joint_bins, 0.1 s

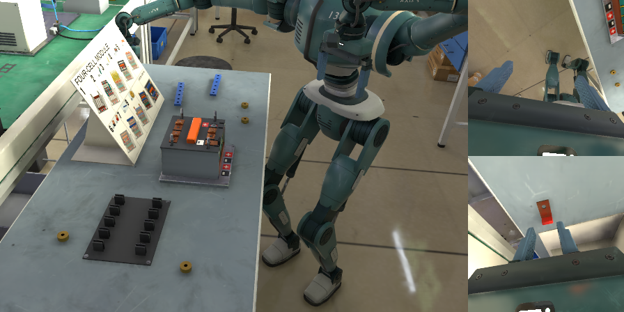R joints 77 72 -94 53 -68 67 113, 468 -598 52, 21 19 -96, -66 75 0, 38. L joints -14 127 38 122 130 -86 48, 328 257 330, 0 0 -100, 0 -100 0, 110. Torso joints 383. Base. Camera 1216 875 824, -55 -61 -57, -76 65 4

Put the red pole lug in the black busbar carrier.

125 126 128 126 130 125 127 88 128 128 128 128 128 128 128 255 128 128 128 128
